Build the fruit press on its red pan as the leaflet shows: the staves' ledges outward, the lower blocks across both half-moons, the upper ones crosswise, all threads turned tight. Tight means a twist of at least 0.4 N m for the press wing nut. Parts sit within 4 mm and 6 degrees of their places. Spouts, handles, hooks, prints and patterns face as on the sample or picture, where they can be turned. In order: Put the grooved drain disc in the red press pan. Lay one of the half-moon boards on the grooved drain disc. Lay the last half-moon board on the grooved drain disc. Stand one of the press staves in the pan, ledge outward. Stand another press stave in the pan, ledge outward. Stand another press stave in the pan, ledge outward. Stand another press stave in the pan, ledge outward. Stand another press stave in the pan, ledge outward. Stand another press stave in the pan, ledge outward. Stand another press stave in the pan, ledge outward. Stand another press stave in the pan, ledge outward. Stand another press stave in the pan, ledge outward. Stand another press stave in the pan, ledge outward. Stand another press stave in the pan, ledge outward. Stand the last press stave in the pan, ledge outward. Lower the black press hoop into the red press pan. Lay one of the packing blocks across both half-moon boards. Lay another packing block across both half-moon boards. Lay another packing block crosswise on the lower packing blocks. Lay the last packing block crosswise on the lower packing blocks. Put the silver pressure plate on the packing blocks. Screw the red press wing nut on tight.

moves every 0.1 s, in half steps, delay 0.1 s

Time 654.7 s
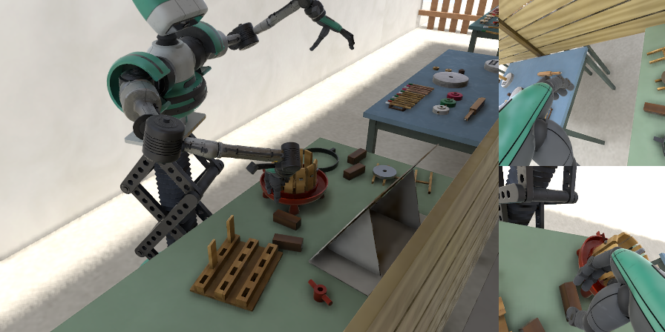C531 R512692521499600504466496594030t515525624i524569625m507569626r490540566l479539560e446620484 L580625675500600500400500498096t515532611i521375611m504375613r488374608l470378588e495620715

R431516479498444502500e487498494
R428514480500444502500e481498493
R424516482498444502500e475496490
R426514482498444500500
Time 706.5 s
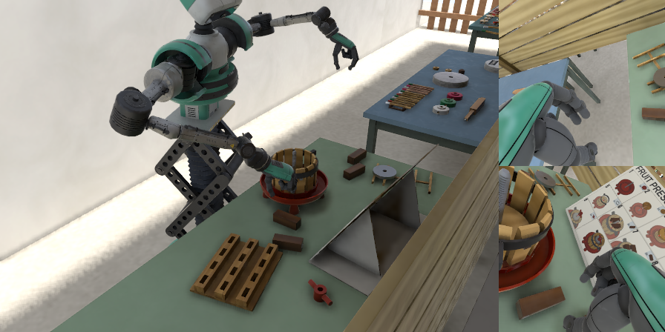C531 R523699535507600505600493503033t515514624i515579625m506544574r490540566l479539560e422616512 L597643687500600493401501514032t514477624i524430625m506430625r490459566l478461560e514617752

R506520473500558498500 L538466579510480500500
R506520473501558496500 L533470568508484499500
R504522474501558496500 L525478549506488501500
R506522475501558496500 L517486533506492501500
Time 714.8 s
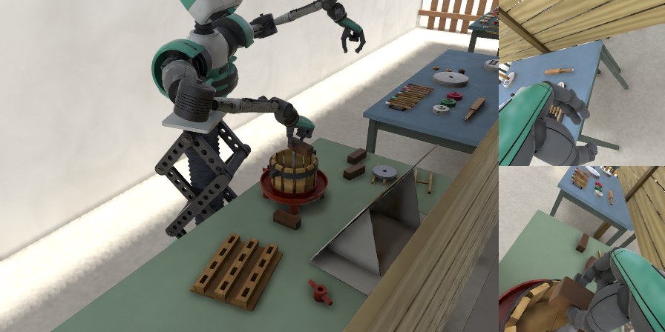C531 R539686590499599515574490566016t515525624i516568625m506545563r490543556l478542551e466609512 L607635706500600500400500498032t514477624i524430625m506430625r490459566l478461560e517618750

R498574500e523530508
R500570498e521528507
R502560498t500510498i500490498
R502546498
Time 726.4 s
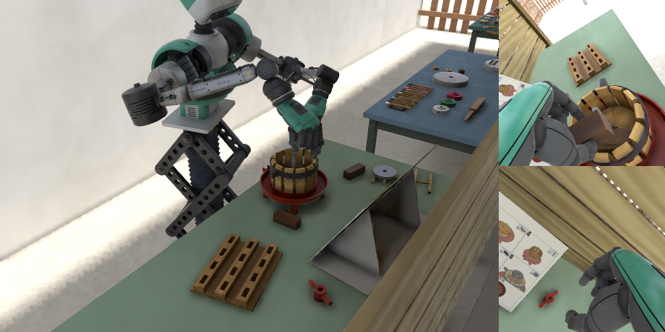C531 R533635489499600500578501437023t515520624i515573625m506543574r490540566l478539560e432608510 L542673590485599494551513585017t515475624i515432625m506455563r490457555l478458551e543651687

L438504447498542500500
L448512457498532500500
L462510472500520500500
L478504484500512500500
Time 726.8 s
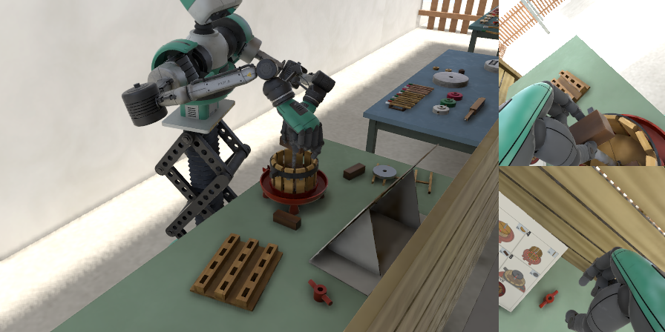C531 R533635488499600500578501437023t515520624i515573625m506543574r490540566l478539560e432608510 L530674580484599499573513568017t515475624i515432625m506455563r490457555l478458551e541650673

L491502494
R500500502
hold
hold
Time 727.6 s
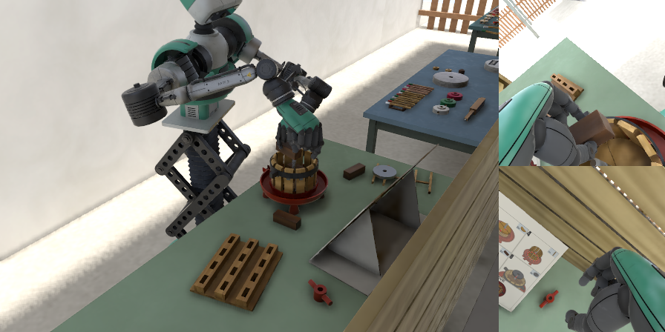C531 R533635489499600500578501437023t515520624i515573625m506543574r490540566l478539560e432608510 L529680579487599501575510565017t515475624i515432625m506455563r490457555l478458551e540651672

L500570502e491518507
L500572502
L500572502
L500570500
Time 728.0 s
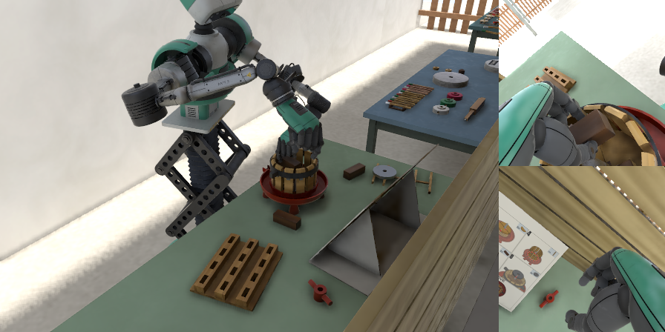C531 R533635489499600500578501437023t515520624i515573625m506543574r490540566l478539560e432608510 L528695580487599501575510565017t516475624i515432625m506455563r490457555l478458551e538656673

L500558498
L500546498t498488497
L500532498
L498524498
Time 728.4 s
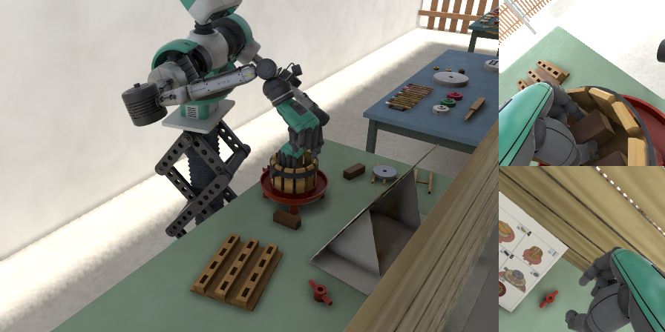C531 R533635489499600500578501437023t515520624i515573625m506543574r490540566l478539560e432608510 L529704580487599501575510565017t516475624i515432625m506455563r490457555l478458551e536658673

L498514498
hold
hold
hold
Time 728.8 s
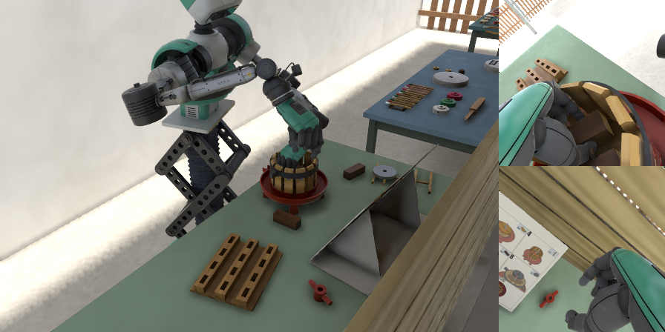C531 R533635489499600500578501437023t515520624i515573625m506543574r490540566l478539560e432608510 L529706580487599500575510565017t515475624i515432625m506455563r490457555l478458551e535660673

Lt500489498i502511498
Lt500495499i501505499
Lt500501500i499500500
Li500499500
Lt500501500i500498500
Lt499502500i500498500
hold
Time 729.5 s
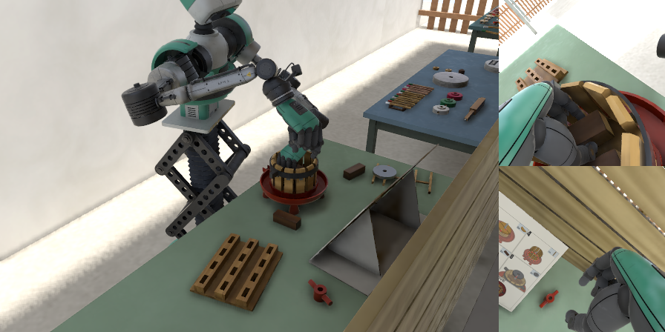C531 R533635489499600500578501437023t515520624i515573625m506543574r490540566l478539560e432608510 L529706580487599500575510565020t515477624i515430625m506455563r490457555l478458551e535660673

hold
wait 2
L500484498
L500466498
L501436496t499501500
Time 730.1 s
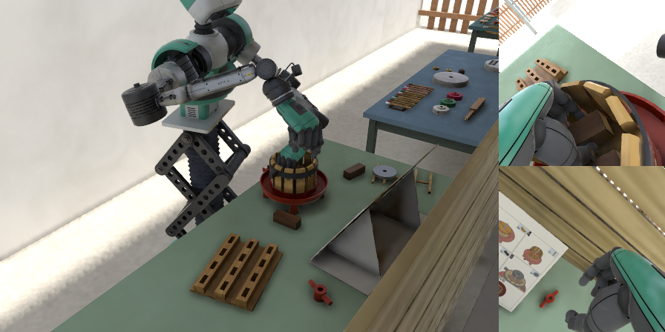C531 R533635489499600500578501437023t515520624i515573625m506543574r490540566l478539560e432608510 L529706580487599500575510565021t515478624i515429625m506455563r490457555l478458551e535659673

L501414496
L501394496
L500390498502498500500e527460496
L502416502501488506500t498498500
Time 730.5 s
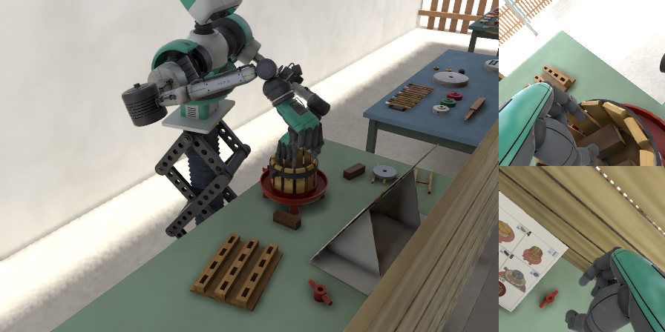C531 R533635489499600500578501437023t515520624i515573625m506543574r490540566l478539560e432608510 L529690579487599500575510565023t516480624i515429625m506455563r490457555l478458551e538655673

L503454509500474514500m500500501
L504486513499460520500t501500500i500499500m500501505r500501502l500501501
L505500517497450520500m500500506r500502506l501502505
L507502519495446519500m500500506r500502504l500502504
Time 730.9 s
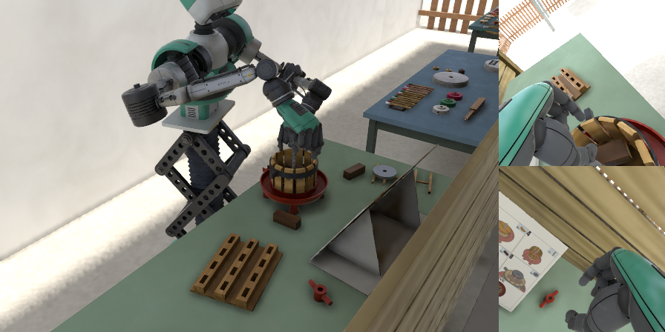C531 R533635489499600500578501437023t515520624i515573625m506543574r490540566l478539560e432608510 L529679581477597496558517580022t514479624i515428625m506455566r490457557l478458551e539655682

L509502522493446519500i500499500m500500506r500502507l501502506
L509500522491446517500m500500502
L511500522490444515500m500500502r500501505l501501504
L514502525490444513500m500500502r500500502
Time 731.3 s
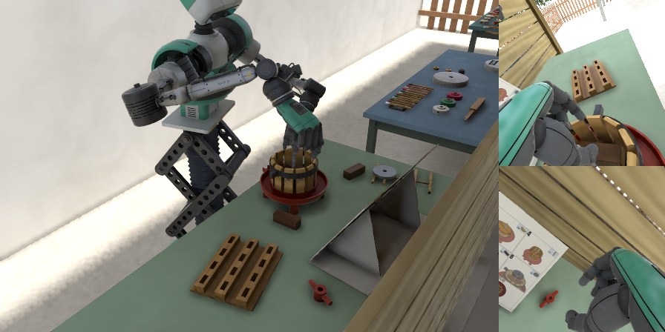C531 R533635489499600500578501437023t515520624i515573625m506543574r490540566l478539560e432608510 L530679584470594482526526593023t515479624i515427625m506456572r490460564l479461557e536660694

L516502525490444511500m500500502l500500501
L518502525490444509500
L520502526491444507500m500501501
L522502526491444505500
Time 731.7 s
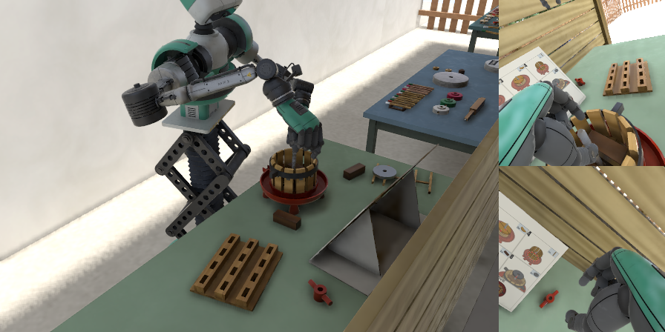C531 R533635489499600500578501437023t515520624i515573625m506543574r490540566l478539560e432608510 L535679589475589462480534592023t515479624i515427625m506456573r490460566l478461559e526665712

L524502526491444503500
L528502527494442501500
L530500525494442499500
L532500526496442499500
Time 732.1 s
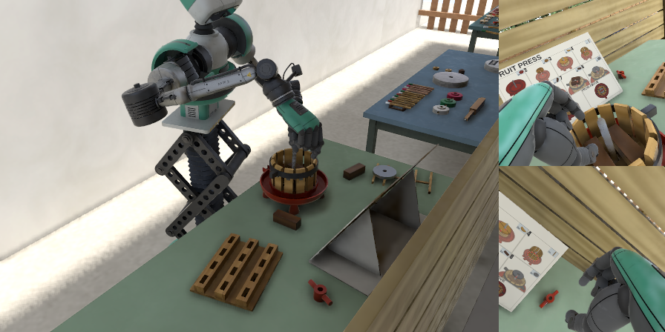C531 R533635489499600500578501437023t515520624i515573625m506543574r490540566l478539560e432608510 L540679593489586450449538577022t515479624i515427625m506457574r490460566l478461559e516669717

L536502526498440500500
L542502527502440498500
L546502526504440499500
L550500526504440499500
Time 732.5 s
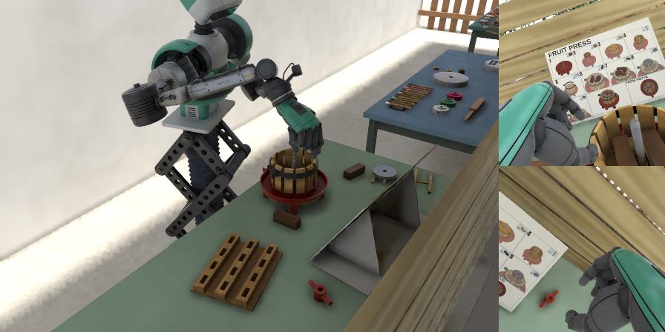C531 R533635489499600500578501437023t515520624i515573625m506543574r490540566l478539560e432608510 L549679600514585449420540545022t515479624i515427625m506457574r490460566l478461559e497680710

L554502527506440501500
L556502527508442503500
L558502528510442504500e496514424
L559500526509442506500e527504432
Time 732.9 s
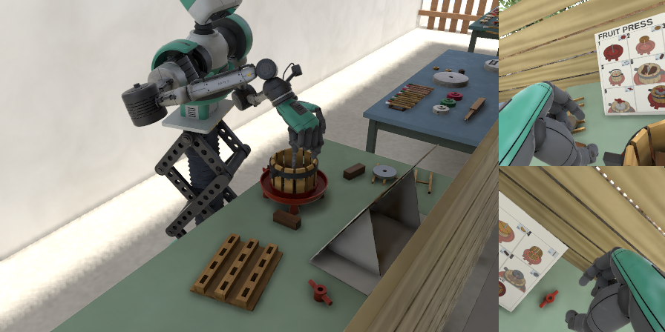C531 R533635489499600500578501437023t515520624i515573625m506543574r490540566l478539560e432608510 L561679606532586461408538510022t515479624i515427625m506457574r490460566l478461559e491685697

L559500524509442508500e557492438
L559500524511442510500e572484441
L561500524510442512500e575476439
L565500525510444516500e564474429
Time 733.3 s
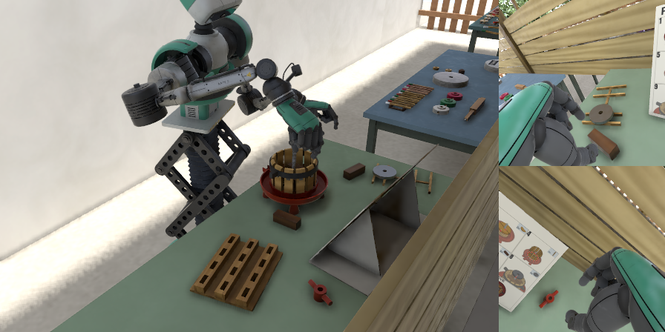C531 R533635489499600500578501437023t515520624i515573625m506543574r490540566l478539560e432608510 L574680613539590481410533473022t515479624i515427625m506457574r490460566l478461559e504682685

L569500525507444517500e551470421
L572504528507446521500
L576504529504448523500e557454434
L572506528502454523500e570446457
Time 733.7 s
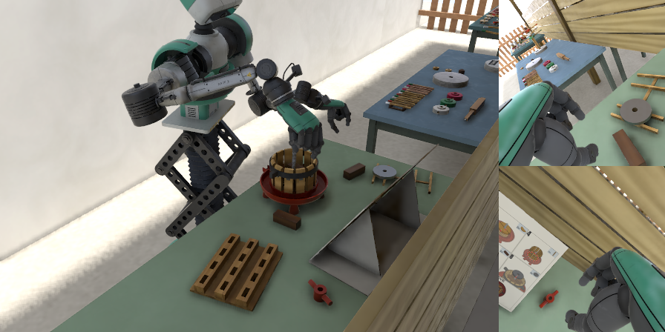C531 R533635489499600500578501437023t515520624i515573625m506543574r490540566l478539560e432608510 L586680618532595497421525444022t515479624i515427625m506457574r490460566l478461559e512678673

L565506527501460520500e571444475
L547506522500470514500e553456484
L530504515498480510500e532470489
L515502508499490504500e515484494
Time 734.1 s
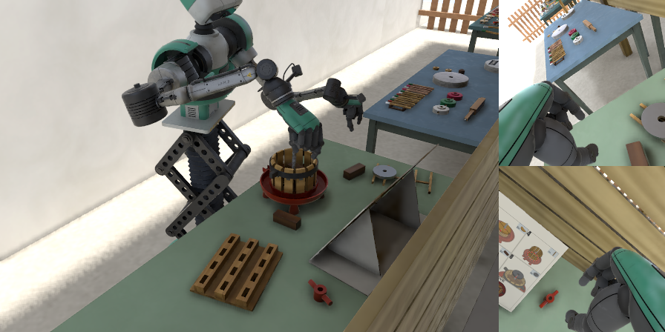C531 R534635489499600500578501437023t515520624i515573625m506543574r490540566l478539560e432608510 L599682624516599505438514423022t515479624i515427625m506457574r490460566l478461559e526666665

hold
hold
hold
hold
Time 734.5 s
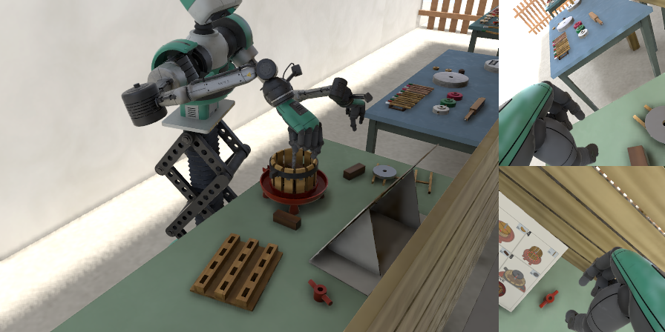C531 R533635489499600500578501437023t515520624i515573625m506543574r490540566l478539560e432608510 L600682624515599505440513421022t515479624i515427625m506457574r490460566l478461559e527665665

hold
B500499500
B499496500
B497492500
L498498498 B495487500
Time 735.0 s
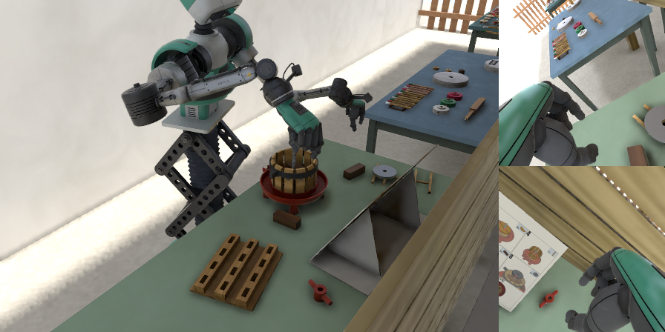C531 R533635488499600500578501437023t515520624i515573625m506543574r490540566l478539560e431608509 L600682623515599505440513421022t515479624i515427625m506457574r490460566l478461559e526665664

L496498497500500500500 B493482500
B492477500
B490473500
L498498498 B489470500
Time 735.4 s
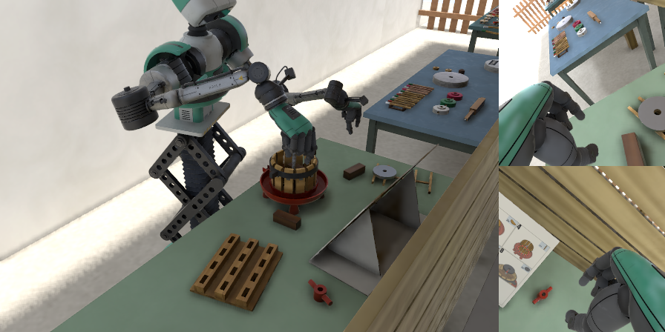C531 R527635480499600500578501437023t515520624i515573625m506543574r490540566l478539560e425608501 L594682616515599505440513421022t515479624i515427625m506457574r490460566l478461559e520665657

B488466500
B487463500
B486460500
B485458500
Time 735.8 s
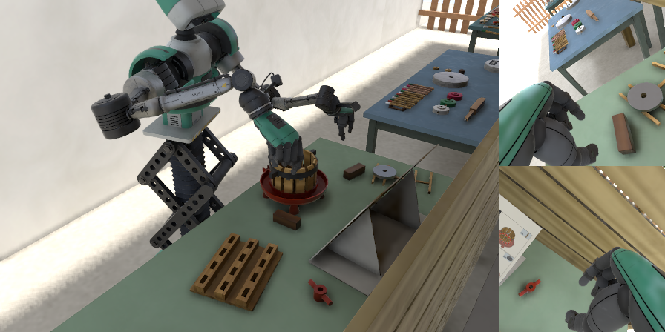C531 R517635468499600500578501437023t515520624i515573625m506543574r490540566l478539560e415608489 L584682603515599505440513421022t515479624i515427625m506457574r490460566l478461559e510665644

B484455500
B483453500
B482452499
B482452499
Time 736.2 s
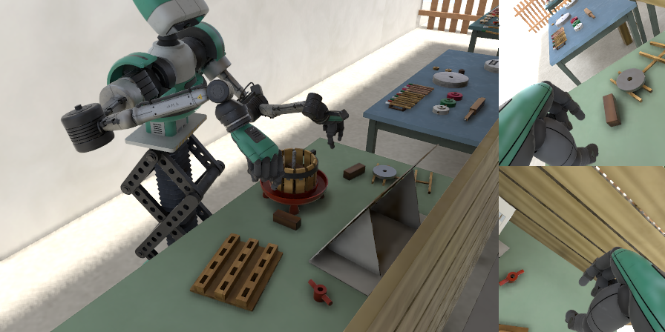C531 R504635452499600500578501437023t515520624i515573625m506543574r490540566l478539560e402608473 L571682587515599505440513421022t515479624i515427625m506457574r490460566l478461559e497665628

B483451500
B483451500
B483452500
B483453500
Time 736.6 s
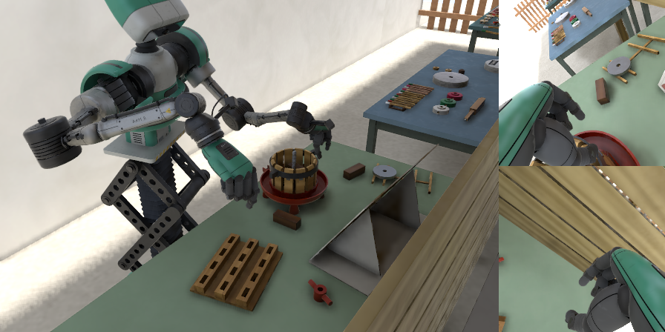C531 R492635437499600500578501437023t515520624i515573625m506543574r490540566l478539560e392608460 L559682572515599505440513421022t515479624i515427625m506457574r490460566l478461559e487665615

B484454500
B484456500
B485459500
B486461500
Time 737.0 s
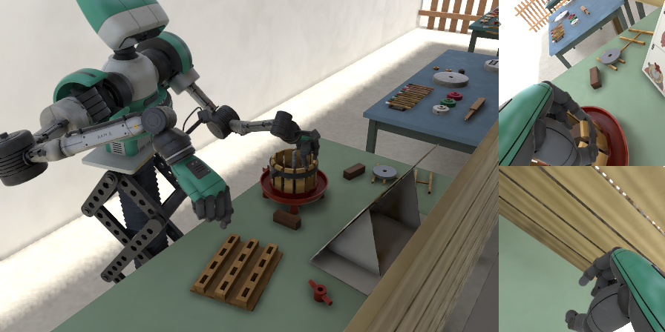C531 R478635419499600500578501437023t515520624i515573625m506543574r490540566l478539560e377608441 L545682555515599505440513421022t515479624i515427625m506457574r490460566l478461559e472665596

B487464499
B488468500
B490472500
B491476500
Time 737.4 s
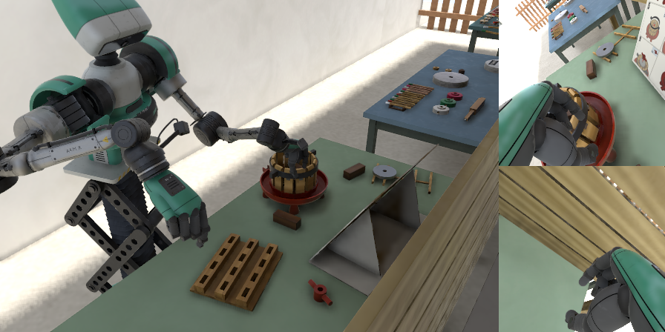C531 R468635408499600500578501437023t515520624i515573625m506543574r490540566l478539560e368608430 L536682543515599505440513421022t515479624i515427625m506457574r490460566l478461559e463665585

B493480500
B494484500
B496489500
B497493500
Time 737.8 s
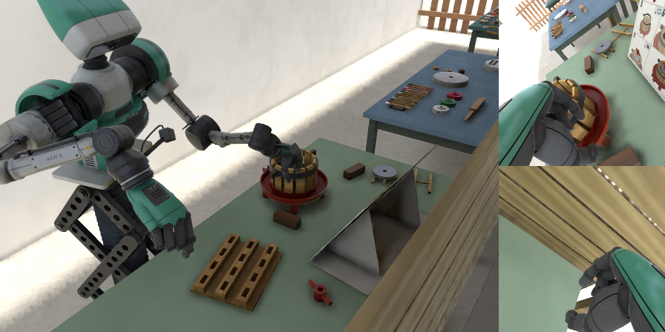C531 R464635402499600500578501437023t515520624i515573625m506543574r490540566l478539560e363608424 L531682537515599505440513421022t515479624i515427625m506457574r490460566l478461559e458665579

hold
hold
hold
hold
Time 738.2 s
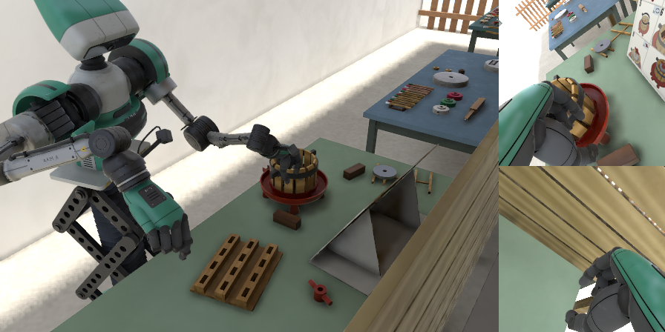C531 R464635402499600500578501437023t515520624i515573625m506543574r490540566l478539560e362608423 L531682537515599505440513421022t515479624i515427625m506457574r490460566l478461559e457665578

hold
hold
L498514502t500505500i500495500
L500532502t500507500i500494500
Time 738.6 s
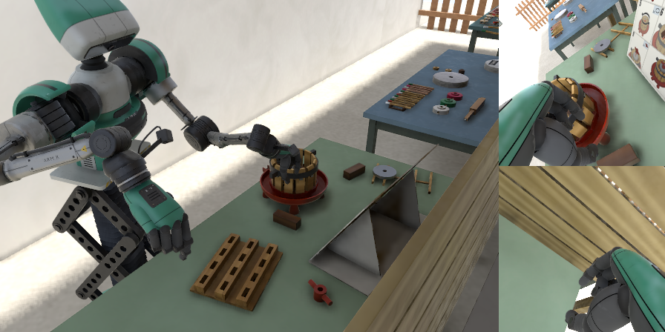C531 R463635402499600500578501437023t515520624i515573625m506543574r490540566l478539560e362608423 L531682537515599505440513421023t515479624i515427625m506457574r490460566l478461559e457665578

L497556504
L497576506
L495594507498498500500
L495602507
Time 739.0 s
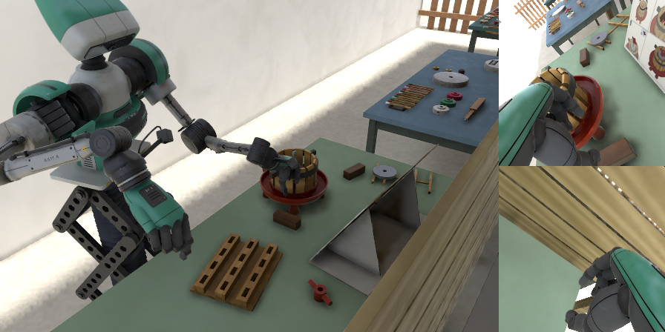C531 R463635402499600500578501437023t515520624i515573625m506543574r490540566l478539560e362608423 L530698538515599505441513421032t515486624i515421625m506457574r490460566l478461559e453669580

L495596505
L495582505
L495560503
L498540502
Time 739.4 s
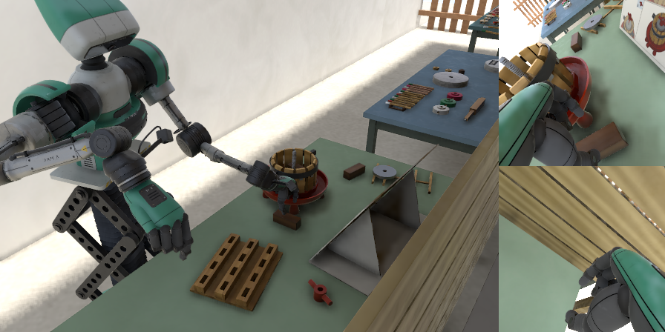C531 R464635402499600500578501437023t515520624i515573625m506543574r490540566l478539560e362608423 L530715539515599505441513420032t515486624i515421625m506457574r490460566l478461559e449672580

L500518500
L500504500
hold
hold
L504508501498498498500
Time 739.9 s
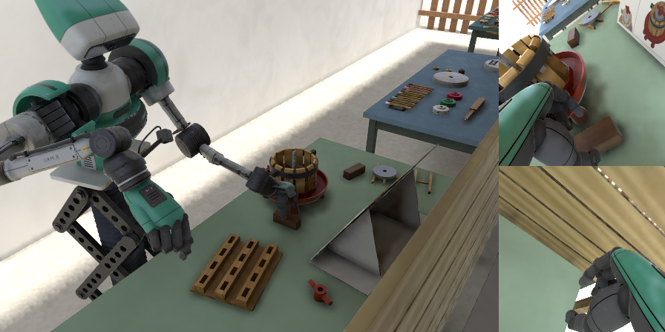C531 R463635402499600500578501437023t515520624i515573625m506543574r490540566l478539560e362608423 L529718539515599504441513420032t515486624i515421625m506457574r490460566l478461559e449672580

L506518501
L506526499498498498500e506496501
L504528499498498498500e510494504
L504526501e509494506
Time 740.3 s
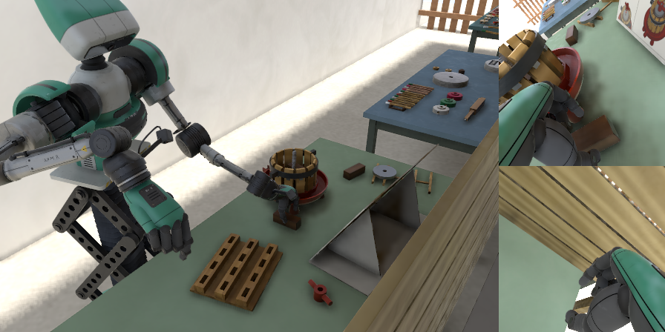C531 R463635402499600500578501437023t515520624i515573625m506543574r490540566l478539560e362608423 L531723539517599504442513419032t515486624i515421625m506457574r490460566l478461559e450671580

L502520502e508496503
L500512502e504498503
hold
hold
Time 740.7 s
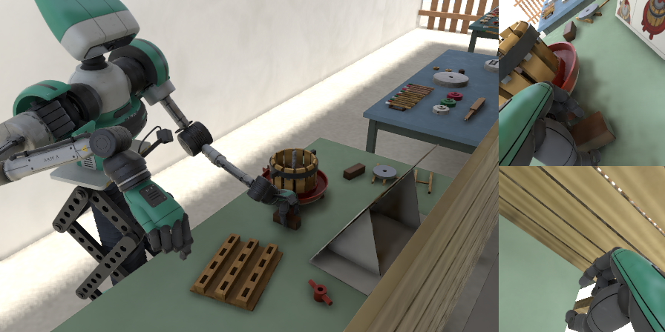C531 R463635402499600500578501437023t515520624i515573625m506543574r490540566l478539560e362608423 L531725539517598503442513419032t515486624i515421625m506457574r490460566l478461559e451671580

hold
Lt500494500i500505500
Lt500488500i500511500
Lt500488500i500512500
Lt500489500i500511500
Lt500500499i500502500
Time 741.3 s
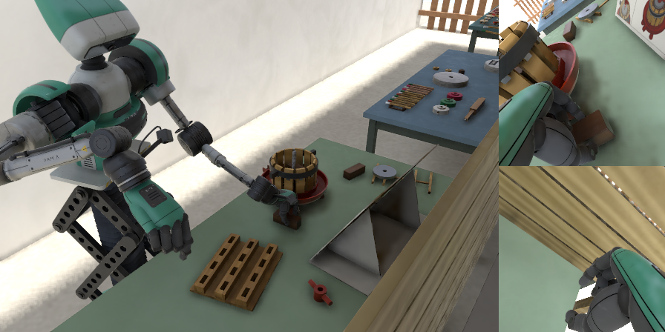C531 R463635402499600500578501437023t515520624i515573625m506543574r490540566l478539560e362608423 L531725539517598503442513419017t515476625i514430626m506457574r490460566l478461559e451671580

Lt501496498i502506498m500500499r500500499l501499499
Lt501491497i502511497m500500497r500500497l501500497
Lt501488498l501500497
Lt501487498i501510498m500500497r500500497l501500497
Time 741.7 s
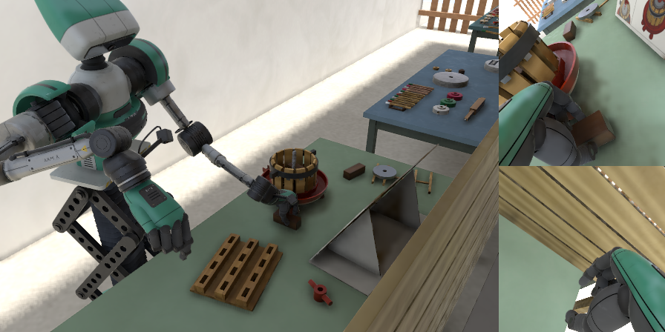C531 R464635402499600500578501437023t515520624i515573625m506543574r490540566l478539560e362608423 L531726539517598503442513419016t515476624i515432625m507457571r490460563l479461557e451671580

Li501511498m500500497r500500497l501500497
L500490500m500500497
L500476500i502512497m500500497r500500497l500500498
L500456500
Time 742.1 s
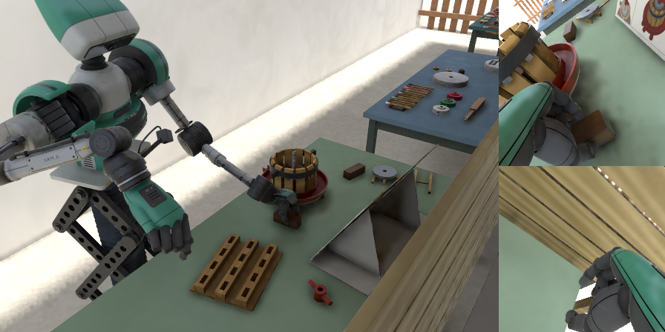C531 R464635402499600500578501437023t515520624i515573625m506543574r490540566l478539560e362608423 L531723539517598503442513419016t515475624i515432625m507457568r490460560l479461554e451671581

L500436502500502500500m500500497r500499497l500499498
L501418506500510500500
L502402512500520500500
L505394519502526500500i501511497m500499498r499499499l500499499e516498549
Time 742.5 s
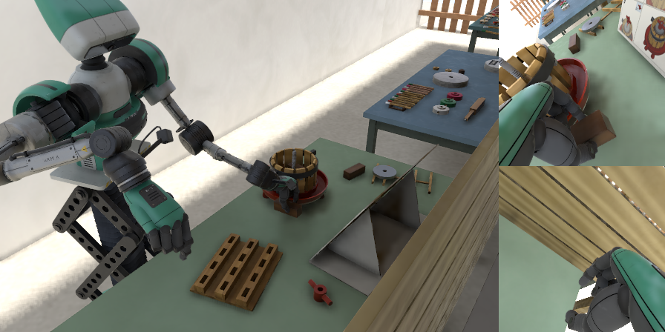C531 R463635402499600500578501437023t515520624i515573625m506543574r490540566l478539560e362608423 L531710540517598502439513422016t515475624i516432625m507457565r490460558l479460552e451671584

L507390521502528500500e523492548
L507392521500530500500e523490546
L504396523500534502500m500499499r500499499l500499499e523488546
L506418525500542502500
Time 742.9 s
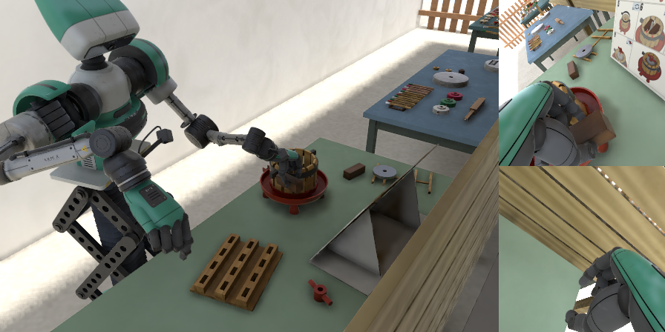C531 R464635402499600500578501437023t515520624i515573625m506543574r490540566l478539560e362608423 L532685545517598499422513439017t515475624i516432625m507455563r490459557l478459551e456670596

L507448530500550500500
L509474534500554500500
L510480540500556500500
L511480544500556500500
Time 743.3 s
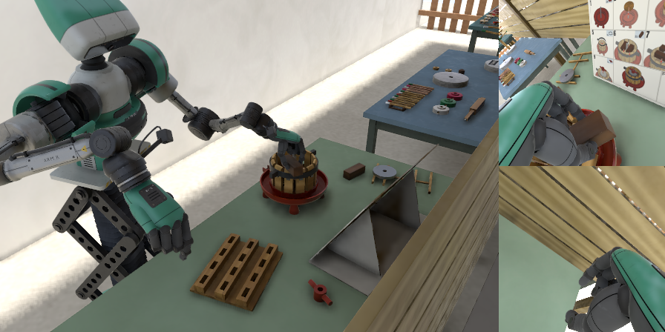C531 R463635402499600500578501437023t515520624i515573625m506543574r490540566l478539560e362608423 L534677551516599493405513472017t515475624i516432625m507455563r490458556l478458551e456669611

L511478544500556500500
L511478544500556502500
L511482544500558502500
L511486542498558500500
